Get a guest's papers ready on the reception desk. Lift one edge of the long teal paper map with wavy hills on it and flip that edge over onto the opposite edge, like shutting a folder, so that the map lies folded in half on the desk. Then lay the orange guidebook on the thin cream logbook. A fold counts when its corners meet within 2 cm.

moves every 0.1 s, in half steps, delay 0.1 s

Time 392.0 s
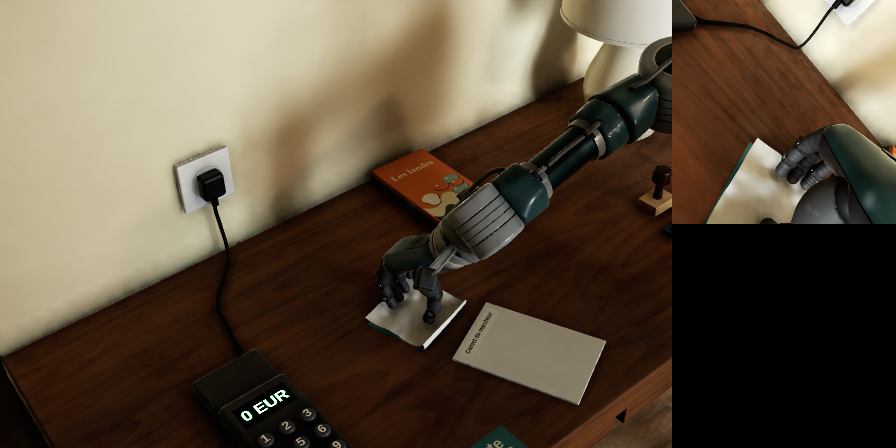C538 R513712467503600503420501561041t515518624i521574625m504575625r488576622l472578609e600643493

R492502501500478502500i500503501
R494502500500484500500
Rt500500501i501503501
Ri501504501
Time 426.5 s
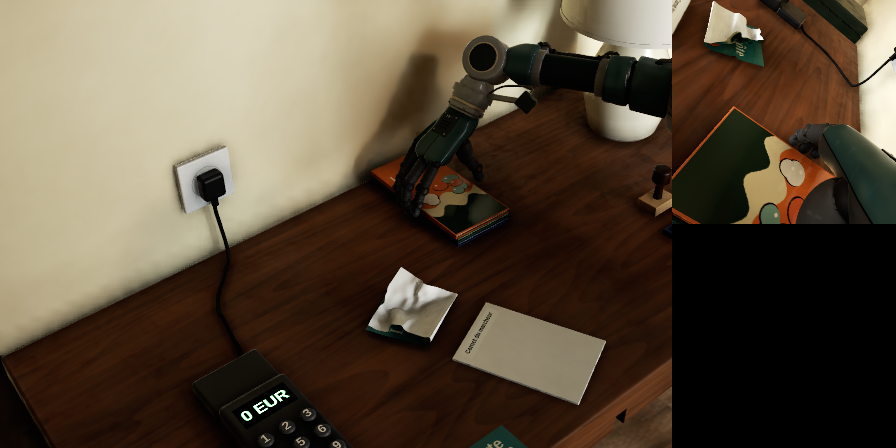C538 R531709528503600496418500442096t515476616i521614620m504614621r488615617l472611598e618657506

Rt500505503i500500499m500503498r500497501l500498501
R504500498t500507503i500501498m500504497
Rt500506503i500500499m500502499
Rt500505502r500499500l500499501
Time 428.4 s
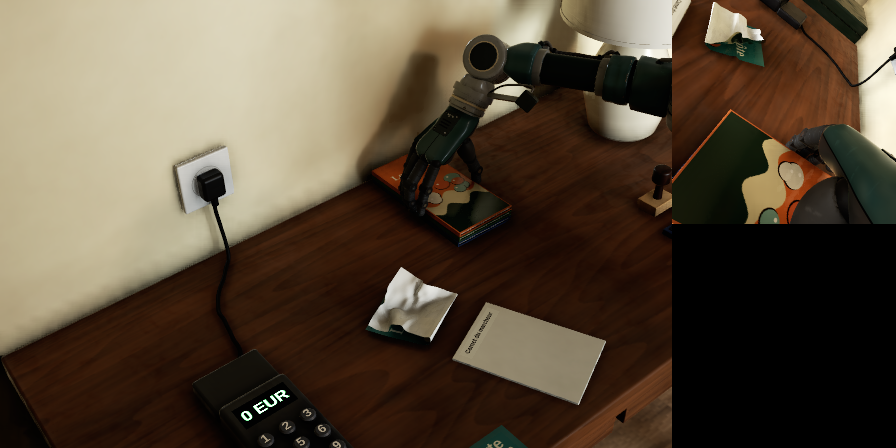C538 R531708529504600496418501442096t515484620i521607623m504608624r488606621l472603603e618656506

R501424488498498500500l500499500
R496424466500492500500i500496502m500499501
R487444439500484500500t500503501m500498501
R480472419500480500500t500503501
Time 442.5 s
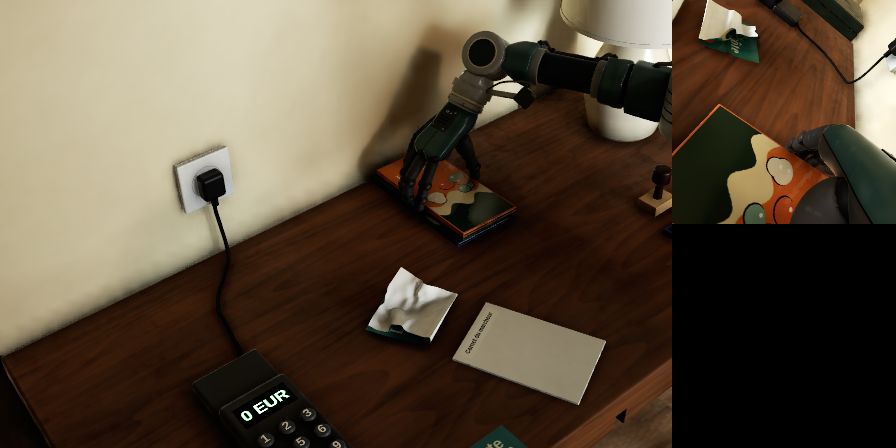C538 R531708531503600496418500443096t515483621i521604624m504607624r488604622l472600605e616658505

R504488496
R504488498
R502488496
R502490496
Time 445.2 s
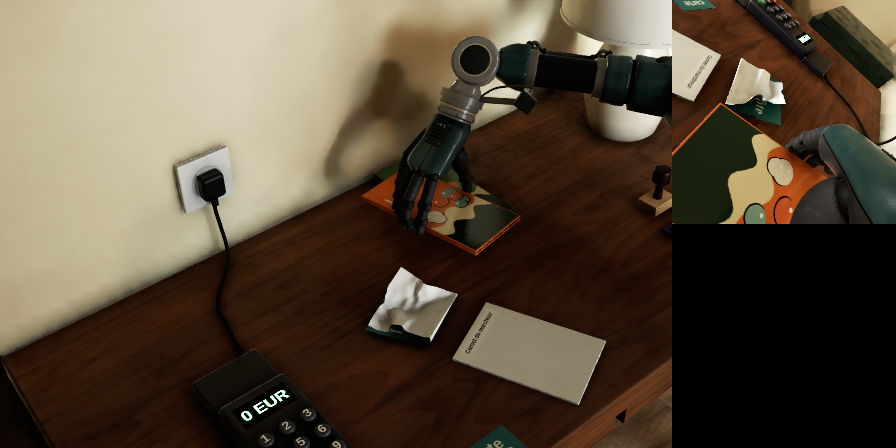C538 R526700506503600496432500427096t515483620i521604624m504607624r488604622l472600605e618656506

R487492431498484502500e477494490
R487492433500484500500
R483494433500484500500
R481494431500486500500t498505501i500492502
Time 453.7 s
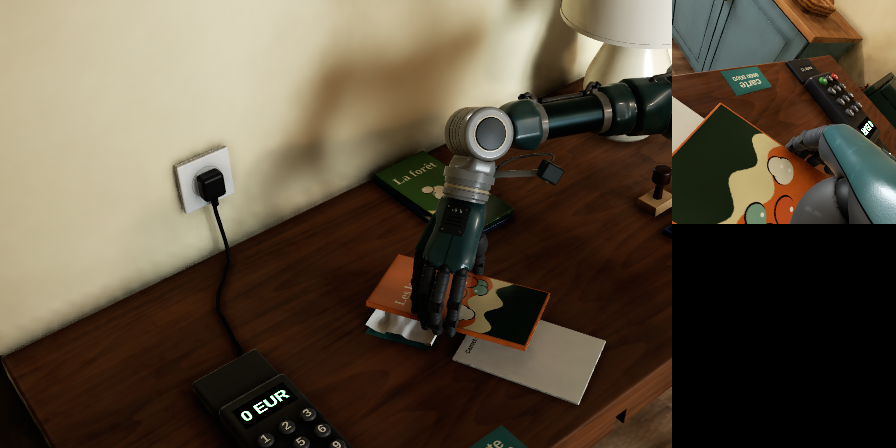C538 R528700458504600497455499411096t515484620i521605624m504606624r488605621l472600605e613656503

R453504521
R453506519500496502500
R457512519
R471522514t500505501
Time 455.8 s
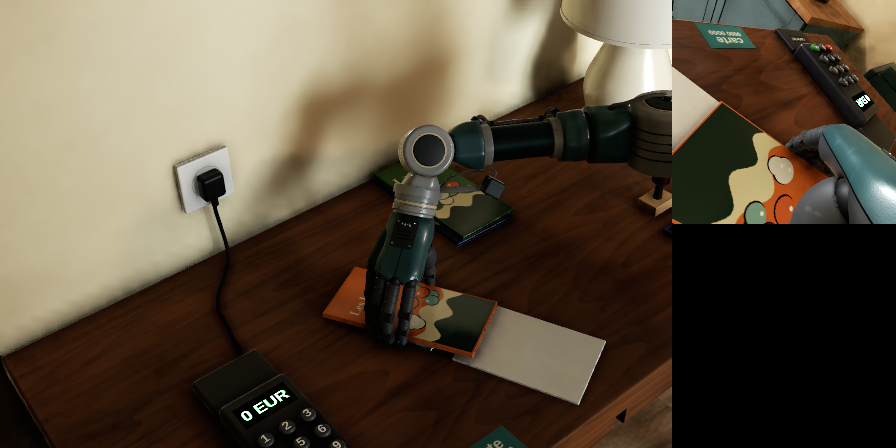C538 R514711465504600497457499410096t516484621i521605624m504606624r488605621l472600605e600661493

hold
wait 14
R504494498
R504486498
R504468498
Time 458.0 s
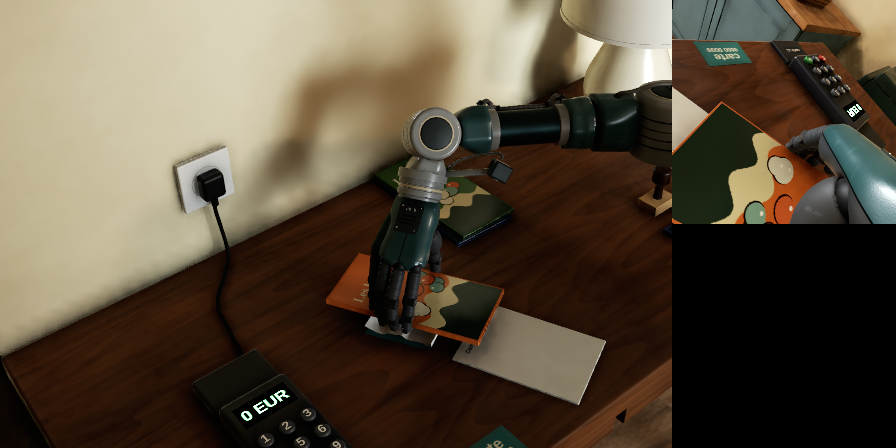C538 R516704464505600497457499410096t516484621i521605624m504606624r488605621l472600605e602658495

R554496474
R554498472500502500500e540496529
R554498470500504500500e544494529
R554496470e540494525
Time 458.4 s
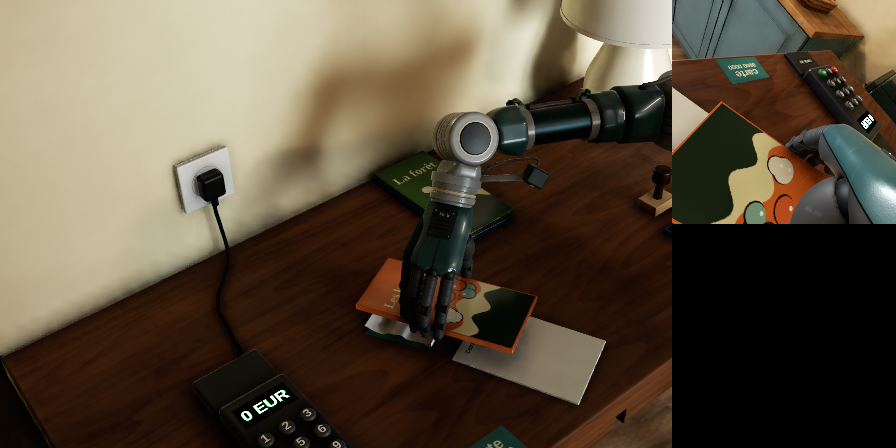C538 R527703459504600497455499411096t516484621i521605624m504606624r488605621l472600605e611658502

R554498472500502500500
R552498472500502500500
R552498472
R548498474500502500500
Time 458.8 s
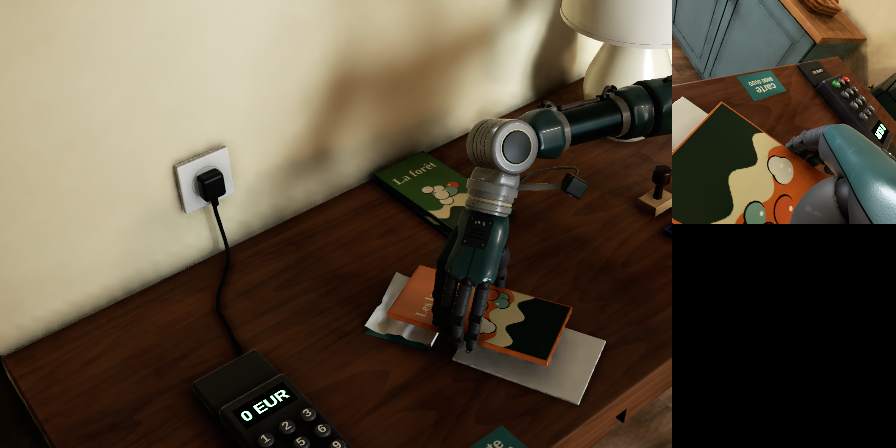C538 R537703453504600497453499411096t516484621i521605624m504606624r488605621l472600605e619657507

R541498479
R531498484500502500500
R521498488
hold
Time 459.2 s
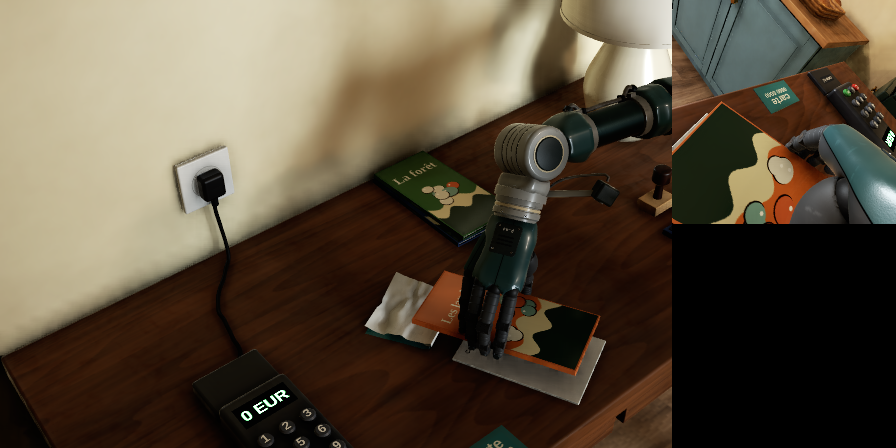C538 R545703450504600497452499412096t516484621i521605624m504606624r488605621l472600605e625657510

R506498496
hold
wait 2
R499498510
R494496525500502500500
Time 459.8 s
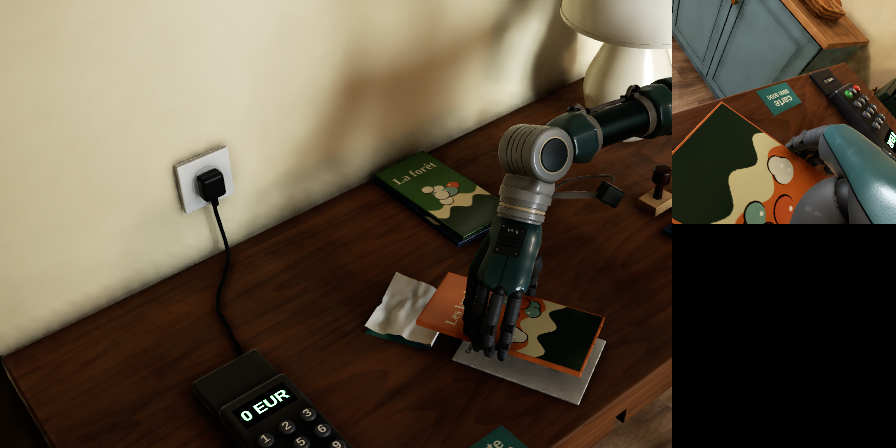C538 R546703450504600497452499412096t516484621i521605624m504606624r488605621l472600605e626657510

R486496549500504500500
R481494568500506500500
R476494580500506500500e502492502
R474492580500506500500
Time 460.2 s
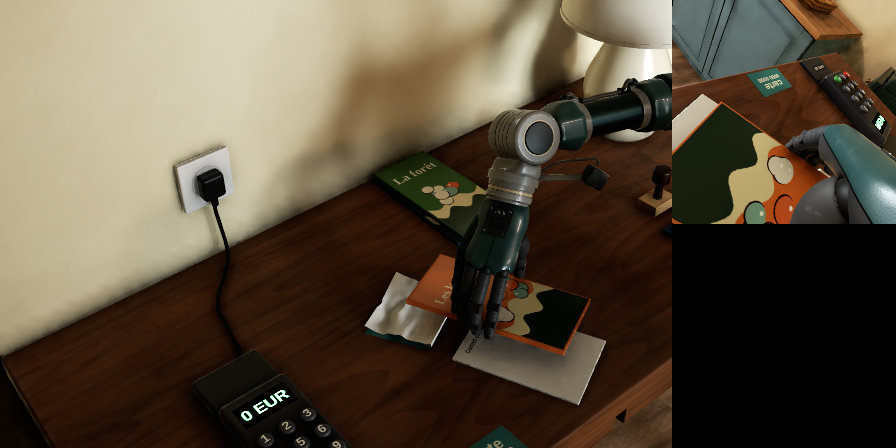C538 R542703461504600496450499414096t516484621i521605624m504606624r488605621l472600605e627657510

R472492578
R470494576502504500500
R468496577502506500500
R463494575500506500500
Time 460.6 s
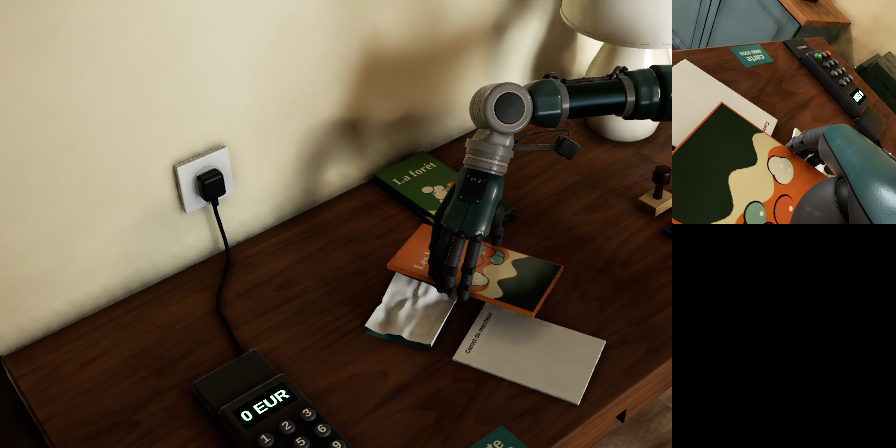C538 R536702477504600497447499415096t516484621i521605624m504606624r488605621l472600605e626657510

R463494575500506500500
R463494571
R467496567502504500500
R470494556502504502500
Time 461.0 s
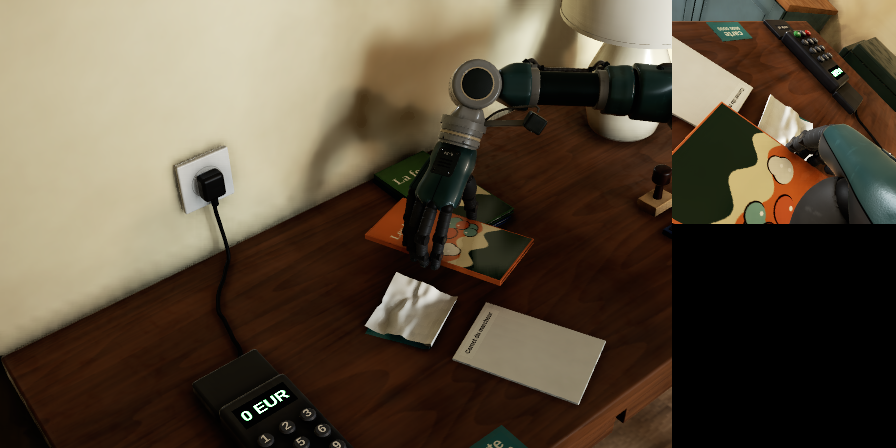C538 R528701493504600496444499417096t516484621i521605624m504606624r488605621l472600605e619657507

R479496542502504502500
R486496529
R495496514502502500500
hold
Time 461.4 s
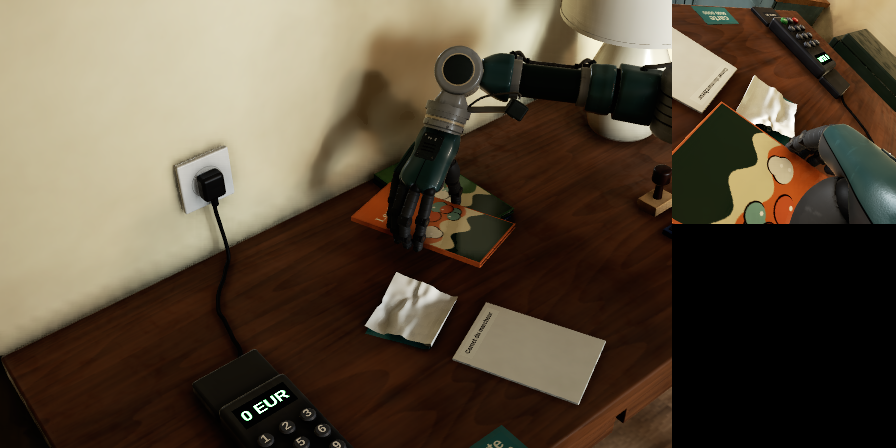C538 R524701501504600496442499418096t516484621i521605624m504606624r488605621l472600605e612657503

hold
hold
R502498498
hold
hold
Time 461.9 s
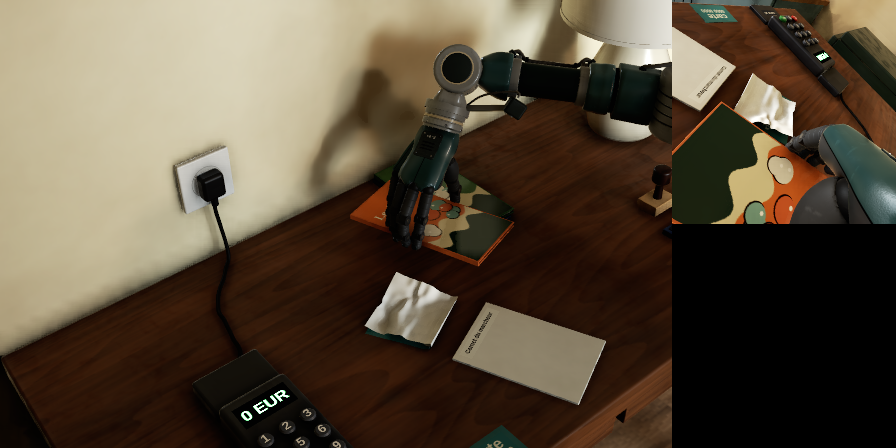C538 R523701502504600497442499419096t516484621i521605624m504606624r488605621l472600605e611656502

R501498488500498500500
R498498476500496500500e492496495
R493500456500492500500e485496491
R488498445500490500500
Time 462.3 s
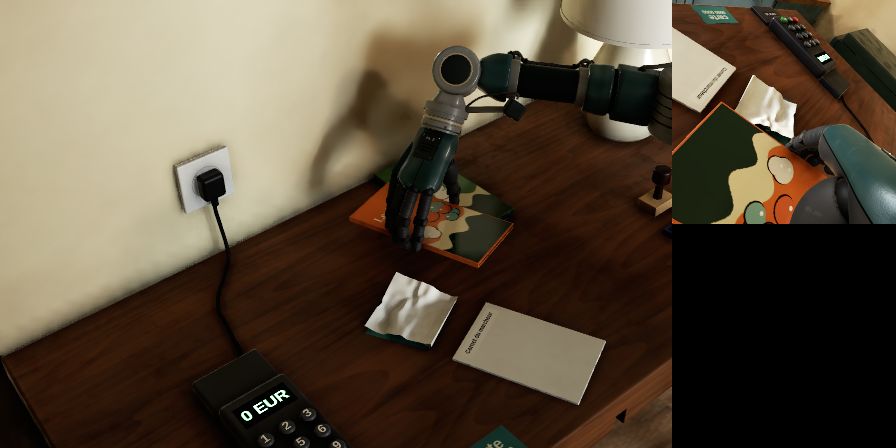C538 R523701500504600496443499418096t516484621i521605624m504606624r488605621l472600605e611656502

R485500435500488500500
R483500435500488500500
R485500435500490500500
R485500435500490502500
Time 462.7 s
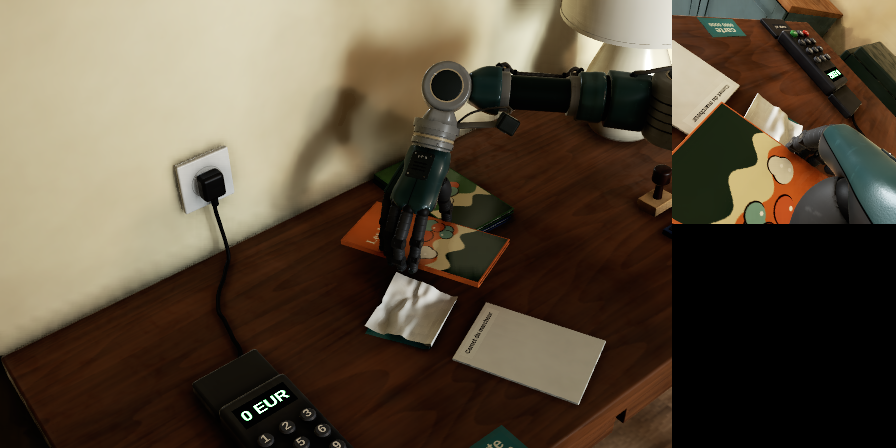C538 R520701488504600497449499414096t516484621i521605624m504606624r488605621l472600605e608656500

R487502435500490502500
R485502435500490500500e474498478
R483504435500494500500
R483506437
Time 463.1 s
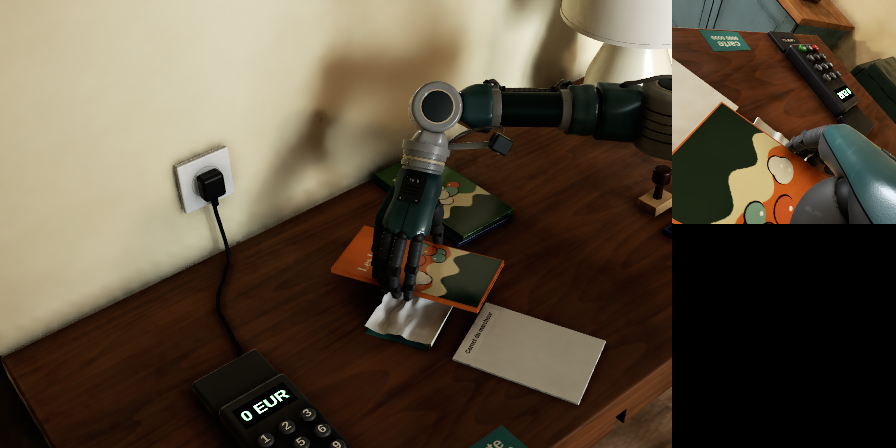C538 R517702476505600497456499410096t516484621i521605624m504606624r488605621l472600605e604657497

R488518451500498500500
R494526466
R499530484
R501524492
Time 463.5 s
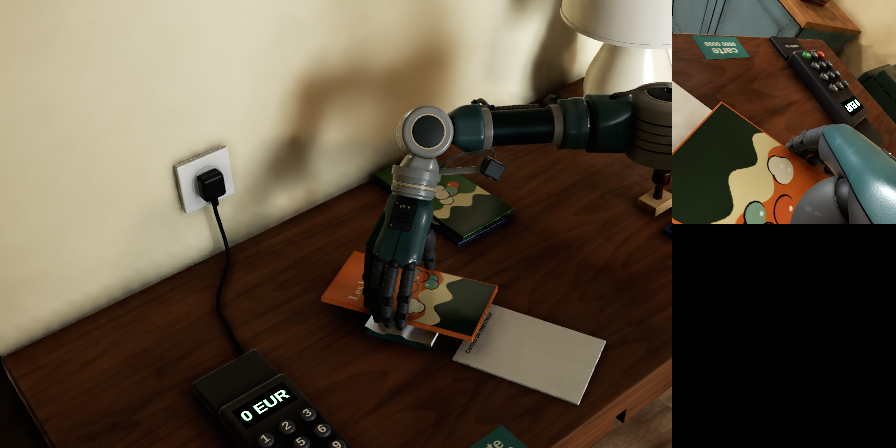C538 R513707466505600497457500410096t516484621i521605624m504606624r488605621l472600605e600659493

R502514498
hold
hold
hold
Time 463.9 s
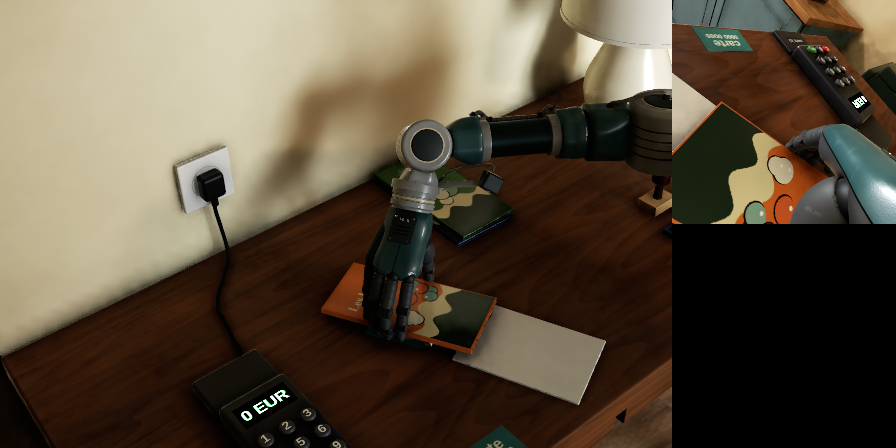C538 R513709465505600497457499410096t516484621i521605624m504606624r488605621l472600605e600660493

R502500496
R502504498
R504508498
R504510498
R504510498
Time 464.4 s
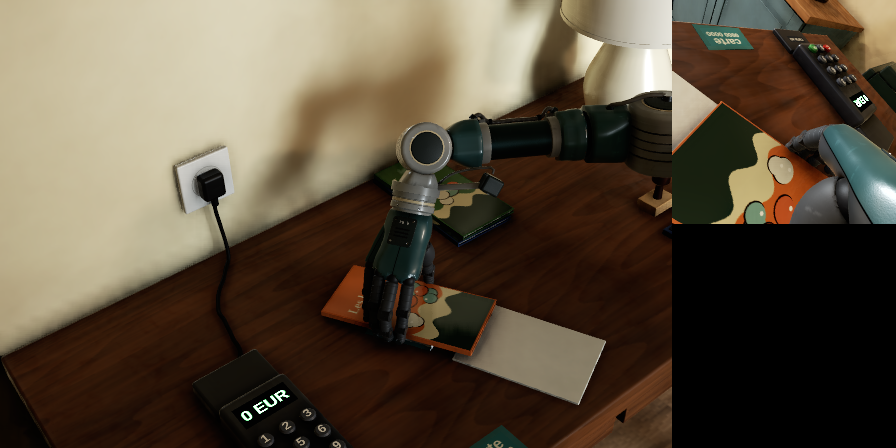C538 R513711465505600497457499410096t516484621i521605624m504606624r488605621l472600605e600661493

R502506498
R502504498
R502498498
hold
hold
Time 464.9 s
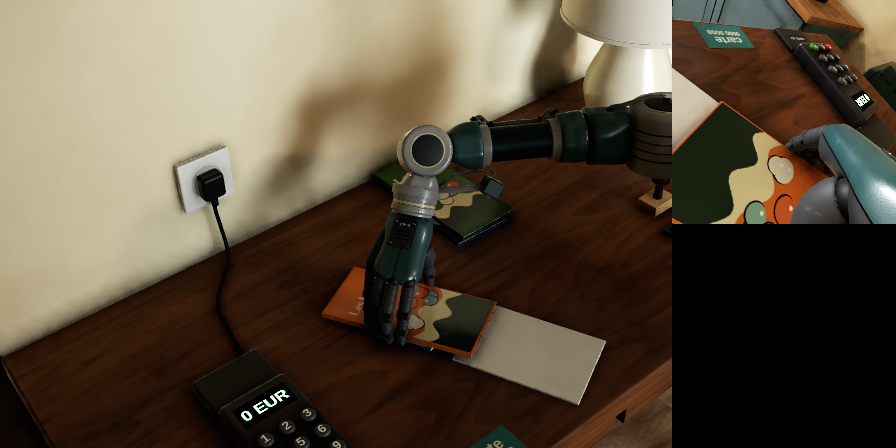C538 R513711465504600497457499410096t516484621i521605624m504606624r488605621l472600605e600662493

hold
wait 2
Rt499505501i500493502m500501500r500499500l500501500
R502498498t496500499i500500499m500505498r500505498l500507496
Rt500494497i500509495m500509495r500511495l500512492
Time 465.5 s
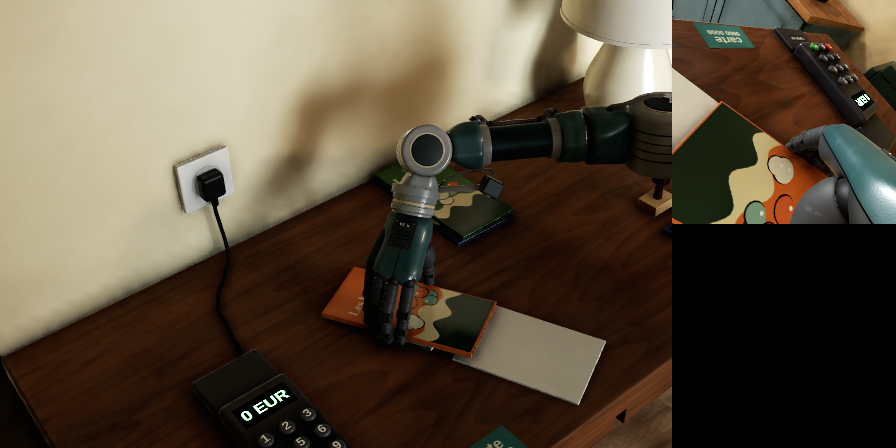C538 R513711465505600497457499410096t516484621i521606624m504607624r488606621l472600605e600661493

Rt499492496i500511494m500511494r500509495l500514490
Rt500492496i500512494r500509495
Rt497496498i500506497
Rt500499499i500502499
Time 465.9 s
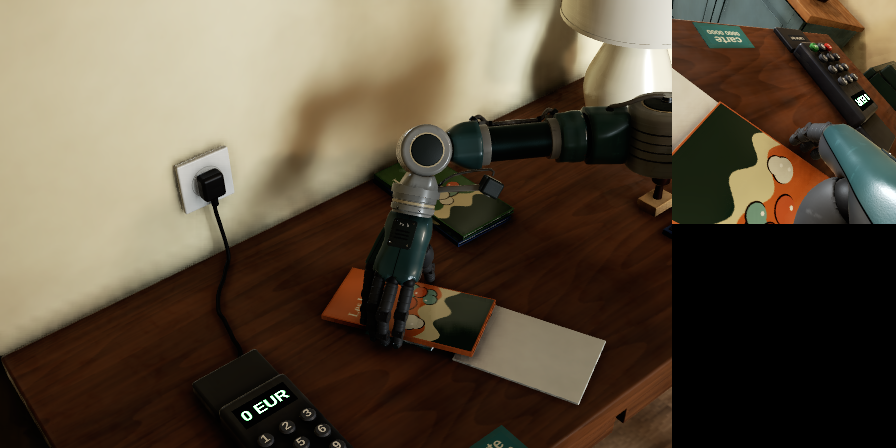C538 R513711465505600497457499410096t514476616i521618617m504618618r488618615l473612597e600661493

Rl499503497
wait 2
R502490498
R502482496
R497476490
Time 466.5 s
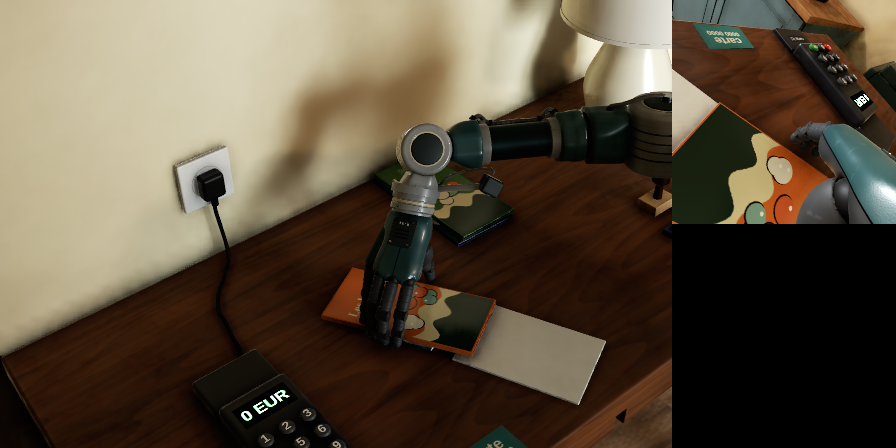C538 R513710465505600497457499410096t515476616i521618617m504619618r488618615l472612596e600661493

R491476483
R482484475
R478492470
R476500468
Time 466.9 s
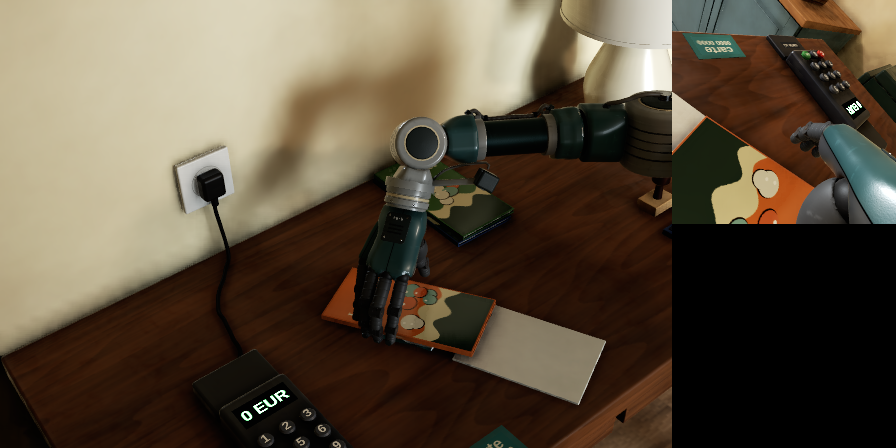C538 R510707462505600497457499410096t515476616i521618617m504619618r488618615l472612596e598660491

R476498468
R480500469
R484502473
R489510483
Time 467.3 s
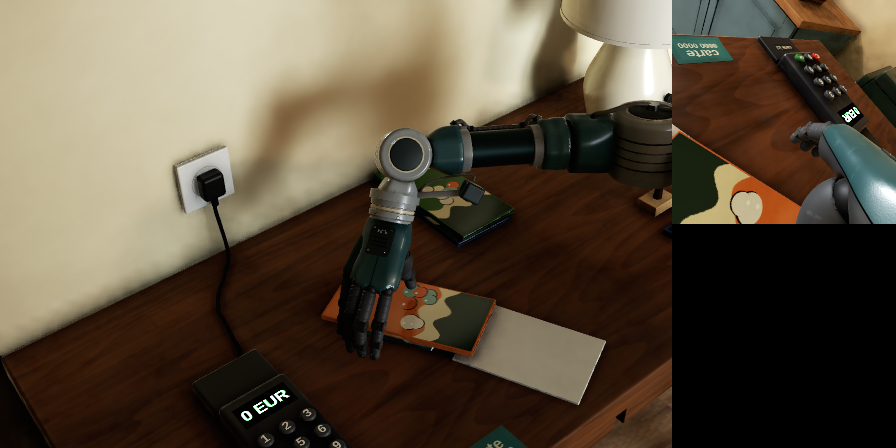C538 R505707456505600497457499410096t515476616i521618617m504619618r488618615l472612596e592660485

R495514490
hold
hold
hold
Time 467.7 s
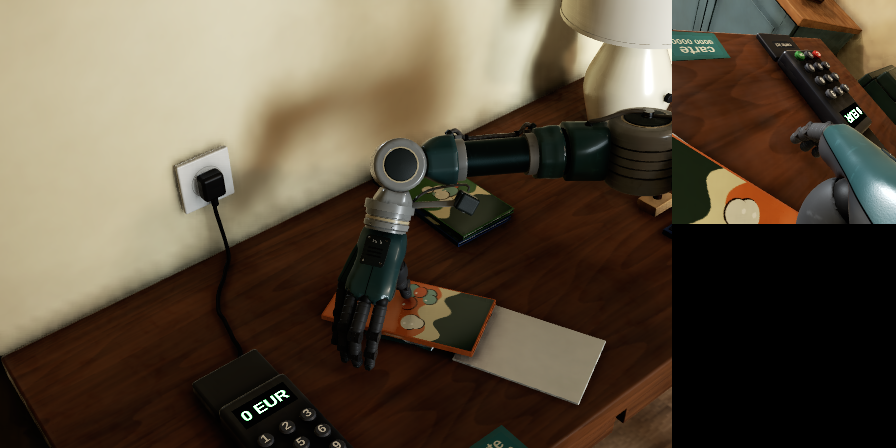C538 R504709455505600497457499410096t515476616i521618617m504619618r488619615l472612596e591661483

R502500498
R502504498
R502508498
R504510498
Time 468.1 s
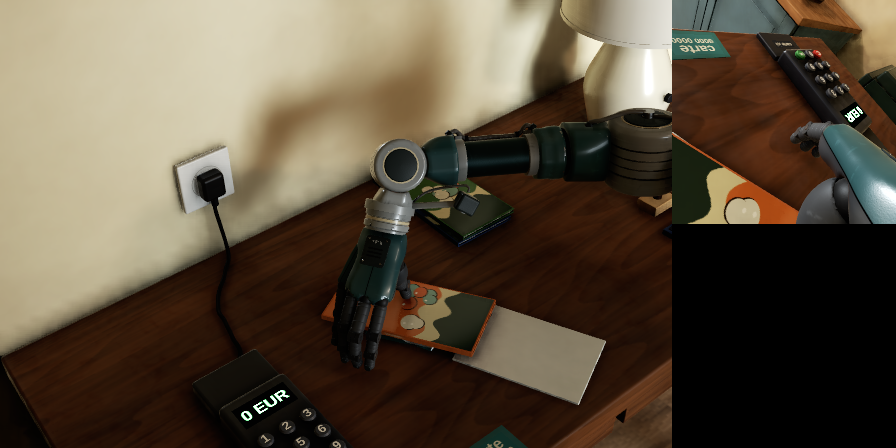C538 R504710455505600497457499410096t515476616i521618617m504619618r488619615l472612596e591661483

R504512498
R504512498
R502514498
R502516498
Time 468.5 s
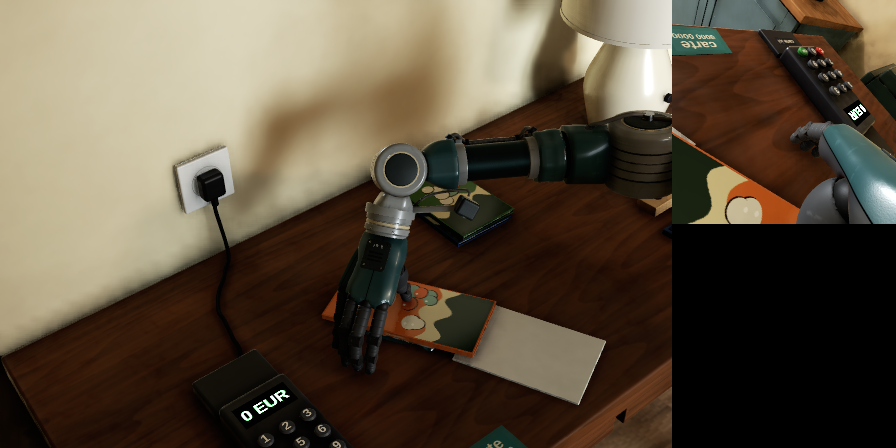C538 R504711455504600498457500410096t515475616i521618617m504619618r488619615l472612596e590662482

R502516500498502500500
R502498498498500500500
Rt500501500
hold
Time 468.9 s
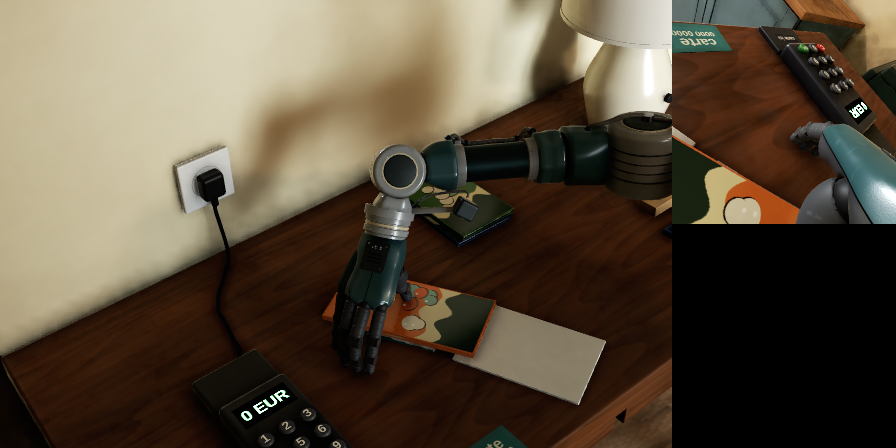C538 R504711455505600499457501410096t515476616i521618617m504619618r488619615l472612596e590662482

hold
hold
R504500498
R504502498
R504506498498502502500
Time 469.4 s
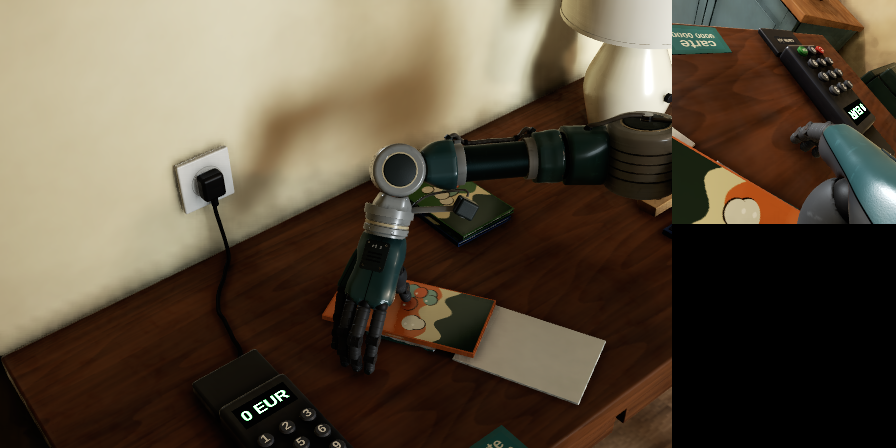C538 R504711455505600498457500410096t515476616i521618617m504619618r488619615l472612596e590662482

R504508498
R504508498
hold
hold
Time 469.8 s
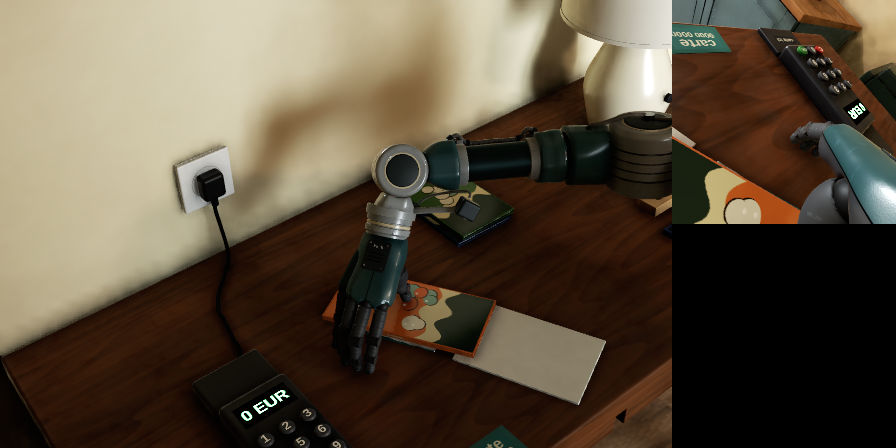C538 R504712455504600498457500410096t514476616i521618617m504619618r488619615l472612596e591662483

R502508498498500500500
hold
hold
R504500498
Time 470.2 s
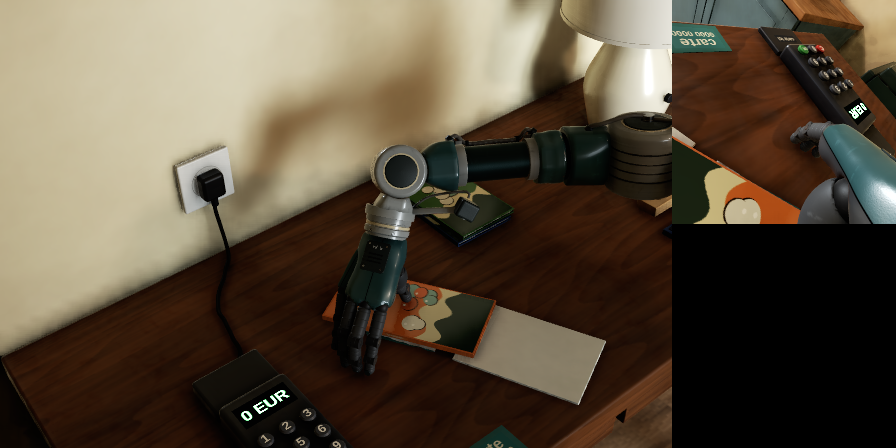C538 R504712455504600498457500410096t515476616i521618617m504619618r488619615l472613596e590662482

R504490498
R506478502
R510468503
R519472513
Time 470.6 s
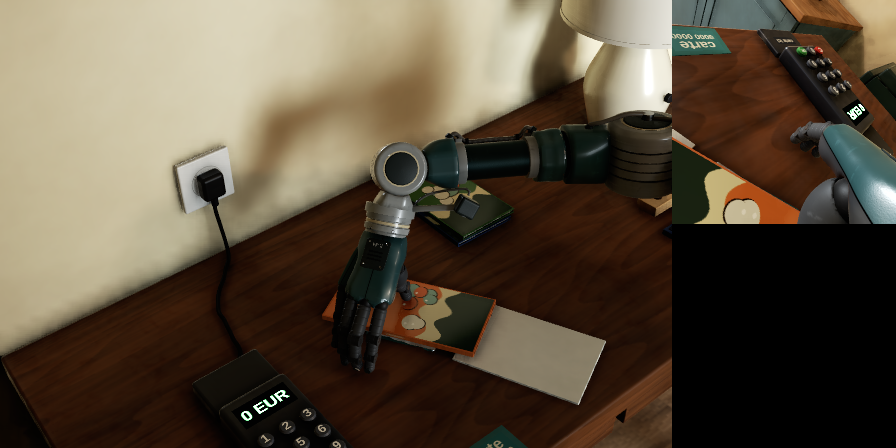C538 R504710455505600498457500410096t515476616i521618617m504619618r488619615l472613596e591662483

R526484520
R528496528
R528500528
R526500526
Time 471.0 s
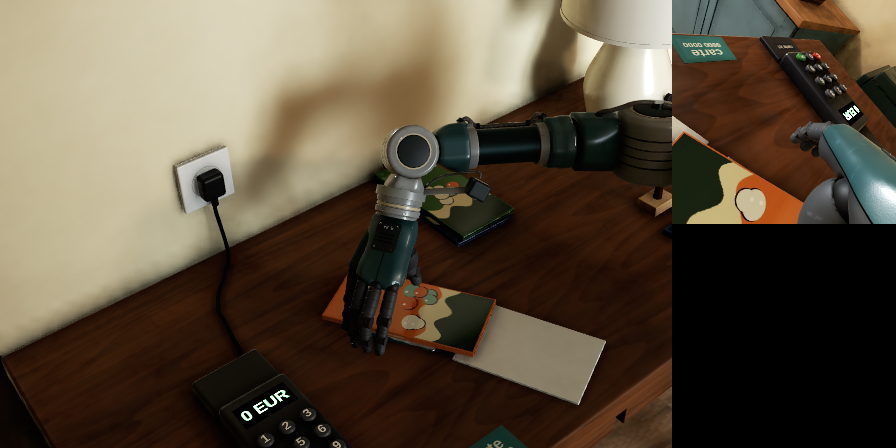C538 R509707460504600497457499410096t515476616i521618617m504619618r488619615l472613596e597661490

R524500522
R519500519
R517500513
R511498507
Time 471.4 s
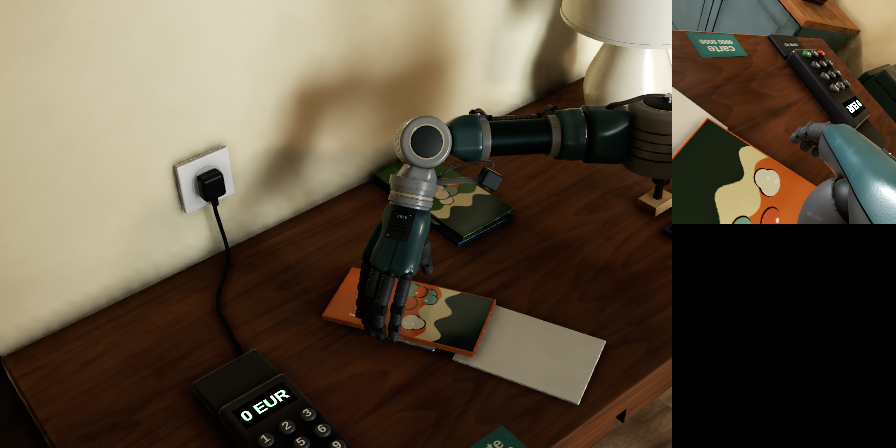C538 R513707464504600497457499410096t515476616i521618617m504619618r488619615l472613596e600661493

hold
hold
hold
R502506498500498500500
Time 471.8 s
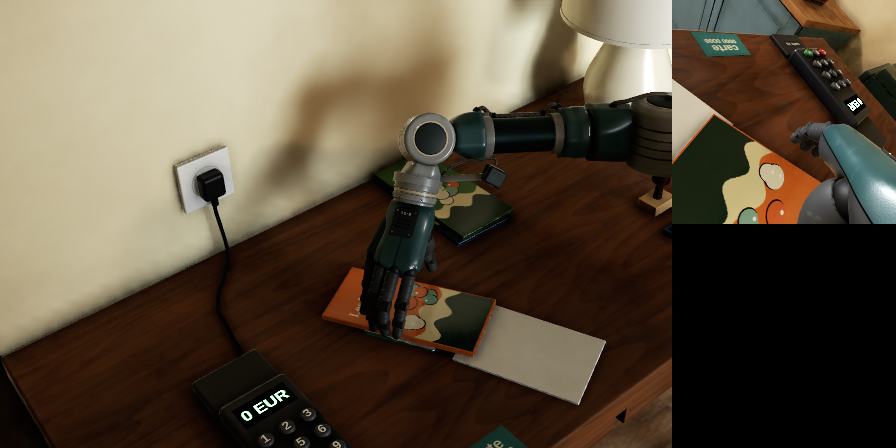C538 R514707466504600497457499410096t515476616i521618617m504619618r488619615l472613596e601661494

R504512500498498500500
R504518500496496502500e500506498
R504518500496496502500
R502516500
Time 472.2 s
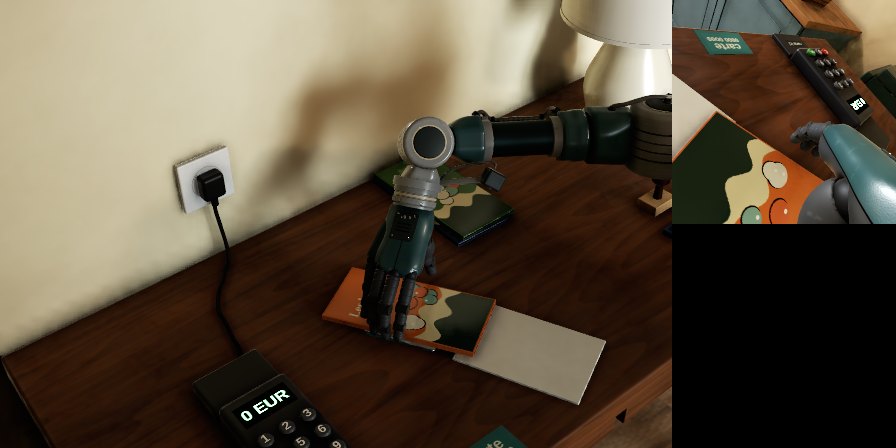C538 R514709466504600495458497409096t515476616i521618617m504619618r488619615l472613596e601662494

R502512498498498500500
R502506498
hold
hold
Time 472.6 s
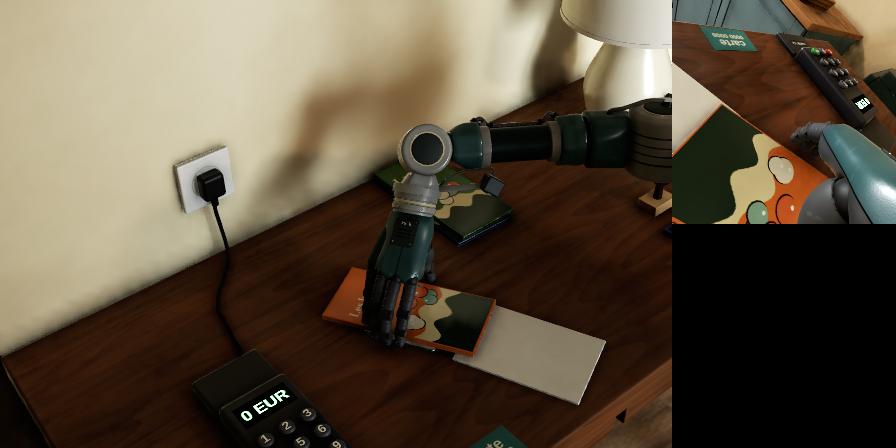C538 R514712466503600494460496409096t515476616i521618617m504619618r488619615l472613596e600663493

Rt500501501i500495503m500497502r500497502l500491506
Rt500508505i500489506m500491505r500492505l500489508
Rt500512507i500486507m500488507r500488507l500490507
Ri500488506m500488505r500488505
Ri500496502m500496502r500495503
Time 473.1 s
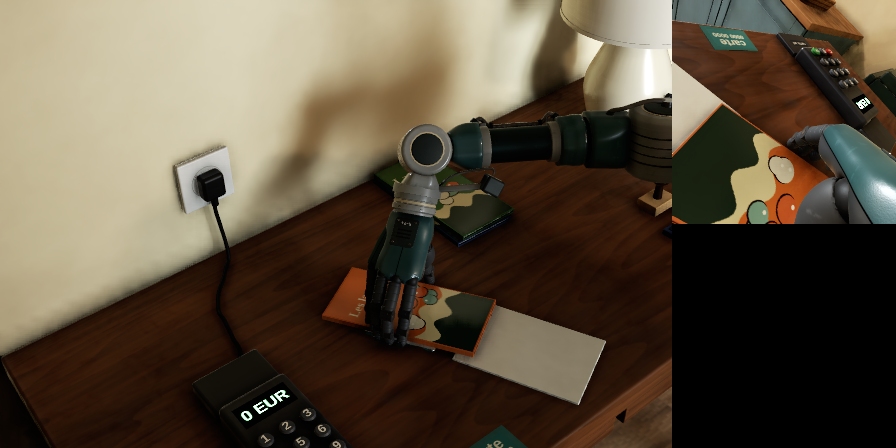C538 R514712466503600494460496409096t515483621i521607623m504609624r488609620l472602603e600663493

Rt500494496i500502499m500496501r500496501
Rt500507502i500498500m500500501r500498501
Rt500512504i500496501m500499500r500499500
Rt500514505m500499500r500499500
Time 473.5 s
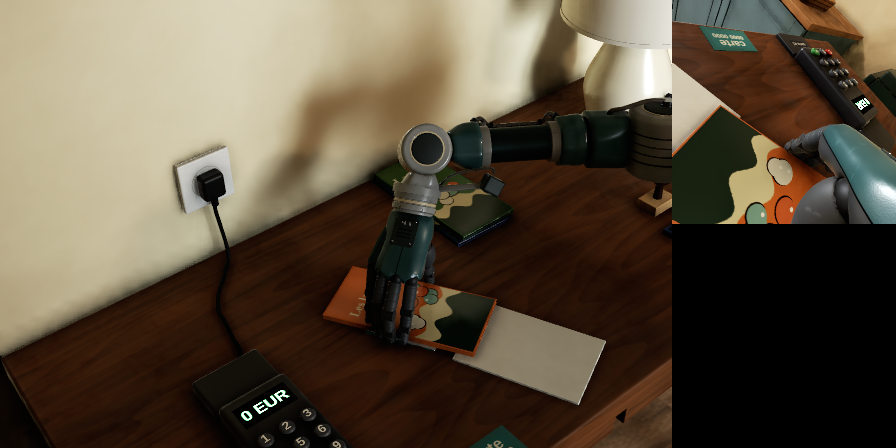C538 R514712466503600494460496409096t515481620i521606624m504606625r488605622l472602604e600663493

Rr500499500
Rt500513504i500496501l500499501
Rt500513504m500498501
hold
hold
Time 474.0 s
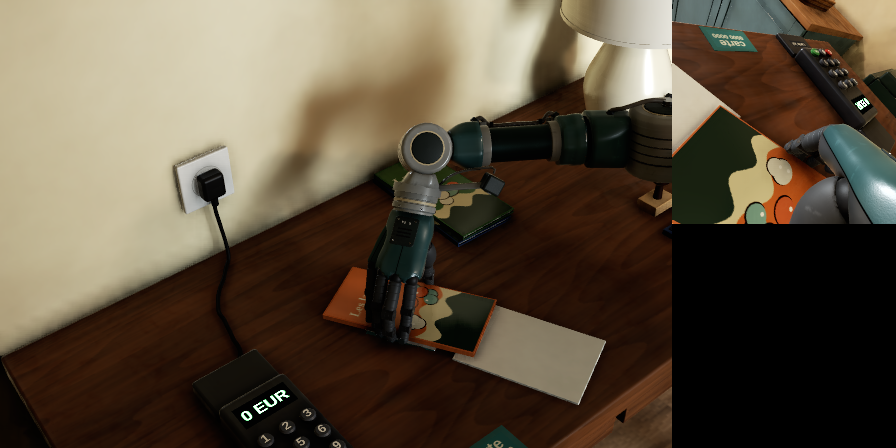C538 R514711466503600494460496409096t515483621i521605624m504606625r488606621l472600604e600663493

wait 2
R504500498
R504498498
R502496498
R502494498
R502492496
R504490498
R504486498
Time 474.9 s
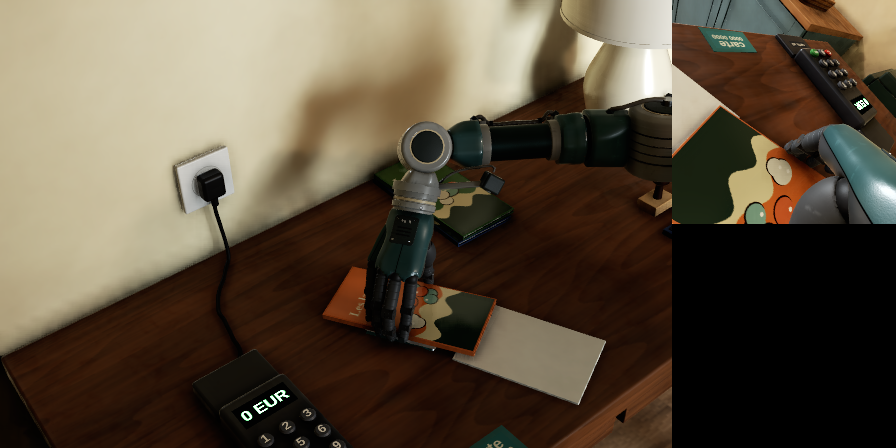C538 R514711466504600494460496409096t515484622i521605624m504606626r488606621l472600604e600663493

R504484498
R502484496t500510502i500498500m500495500l500499500
R500480496l500498501
R502478496t500505501i500501500m500497500l500501499
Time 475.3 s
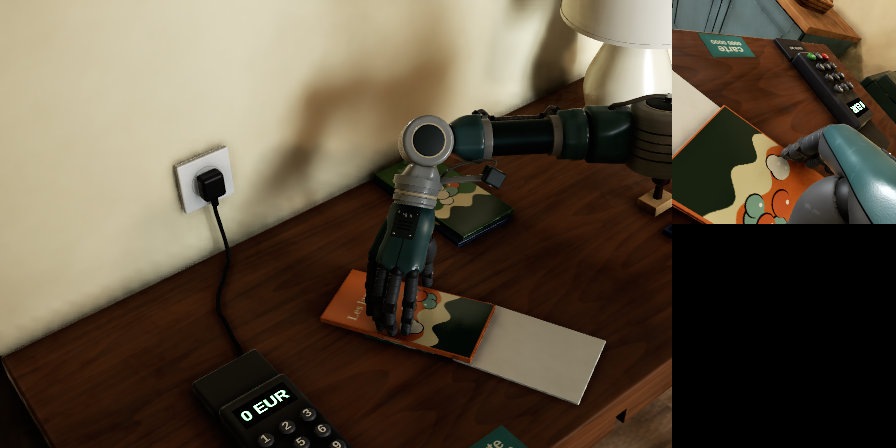C538 R514708466503600494460496409090t515495625i521597627m504604626r488604622l472600604e601662493

R502478498t500494499i500507498m500500499r500498500l501500500
Ri500507498m500501500l500502499
R502494498m500501500
hold
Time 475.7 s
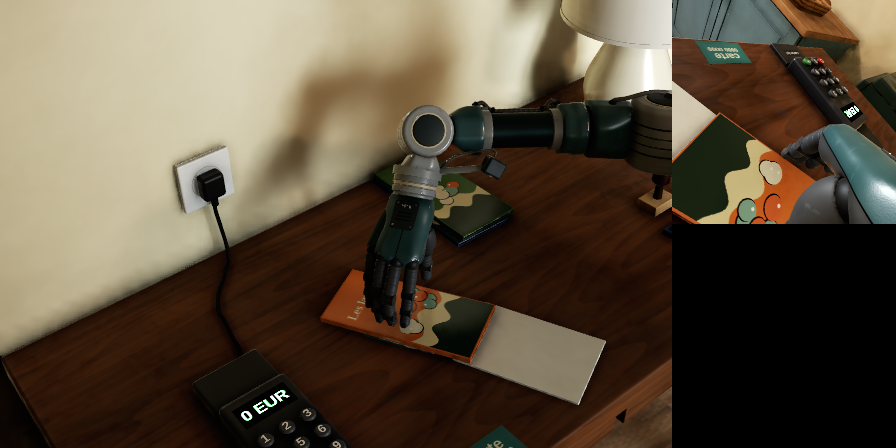C538 R514705466503600494460496409091t515494625i521599626m504602625r488603622l473600604e600661494

Rt500497499i500505499m500502500r500502500l500502499
R502500496502502500500t500492497i501510496m500507498r500507498l500506496
R500500494504504498500t500487494i500514493m500513495r500513495l500511493
R499502492504504498500t500486492i500515491m500514493r500510495l500510493
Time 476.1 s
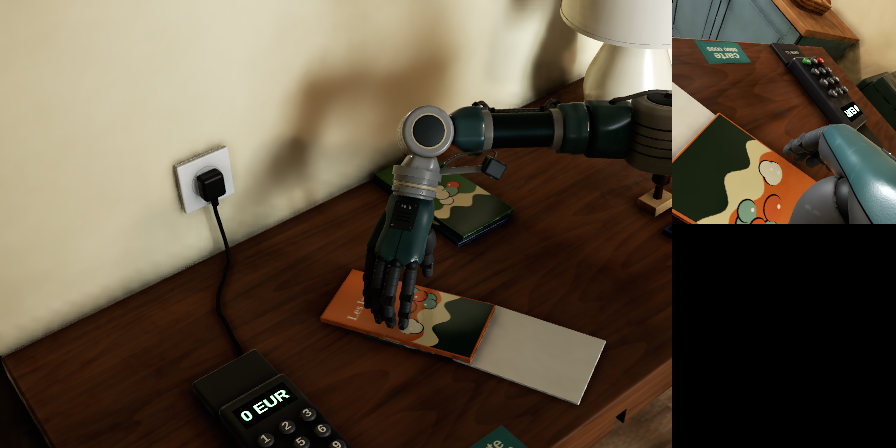C538 R514705466504600495459497409096t515488623i521605624m504606624r488607621l472604602e600661494

R499502492t499490494i500511494r500510495l500509493
R502504494t500495497r500505496
R502504496t500498499
R502504496r500501499l499502498
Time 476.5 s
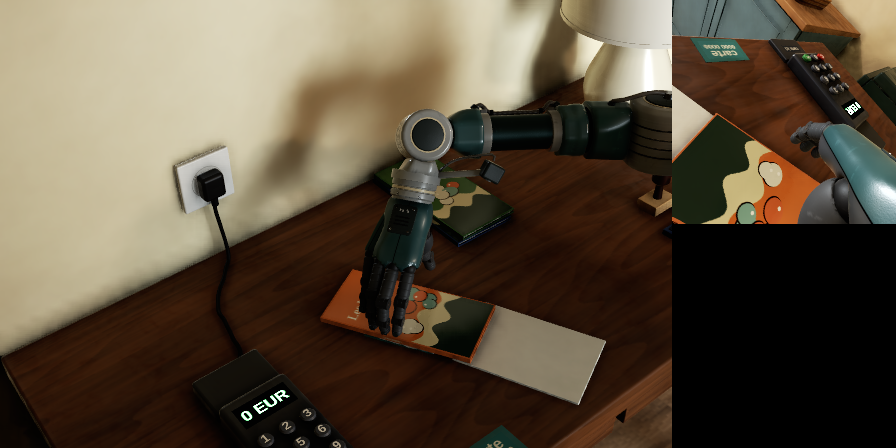C538 R513706465505600496458498409096t515476616i521618617m504618618r488618614l473614595e600661493

R502504496
R504506498
R504506498
R504504498
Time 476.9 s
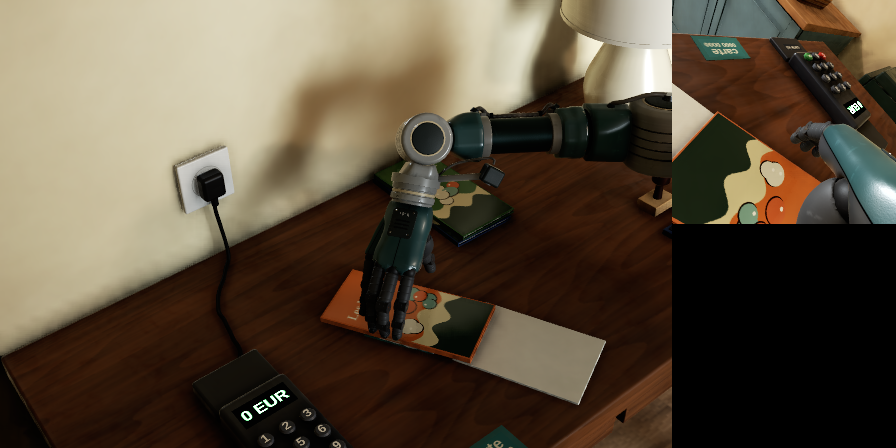C538 R513707465505600496458498409096t515476616i521618617m504618618r488619614l472612596e600661493

hold
R502500498
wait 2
R502504498t500502501i500498501m500498501r500498501l499501499
R502510498t500504502i500496502
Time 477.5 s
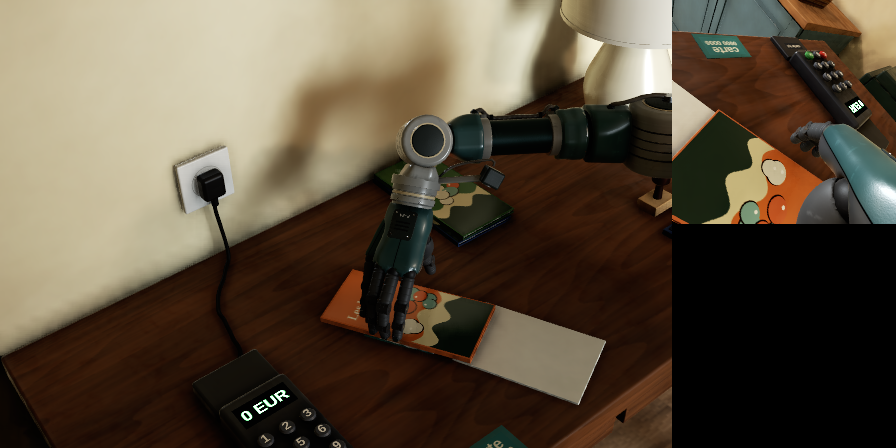C538 R513707465505600496458498409096t515476616i521618617m504618618r488619614l472612596e600661493

R502516498502502500500t500501501i500498501
R502516498t500503501i500497501
R504514498t500499500i500501500l499504497
R504510498i500501500
